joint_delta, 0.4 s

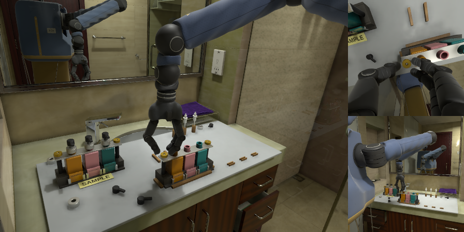R joints 113 37 -126 113 -64 8 -81, 703 -216 955, 0 0 -100, -45 -89 0, 24, tips 0 -24 177, 15 23 178, -15 22 178. Torso joints 733. Base. Camera 192 242 1348, 67 -65 -37, -68 -73 6

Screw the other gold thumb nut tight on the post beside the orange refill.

R501500499503500499088500t500500500i500500500m500500500 B500500500
